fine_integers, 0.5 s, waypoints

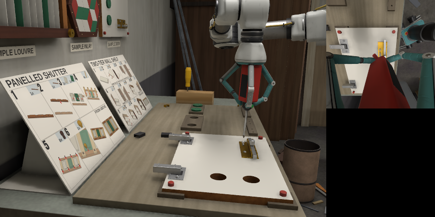R 430 -140 139, 0 0 -100, -50 87 0, 25, tips 0 -18 166, 18 11 166, -15 9 166. Base. Camera 956 596 360, -33 -91 -23, -94 34 1
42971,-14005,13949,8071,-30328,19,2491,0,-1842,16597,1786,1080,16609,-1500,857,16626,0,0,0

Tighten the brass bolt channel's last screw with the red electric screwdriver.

42688,-14328,12222,8138,-30327,-73,994,0,128,15490,-1223,-208,14504,575,-806,15003,6,-51,-1
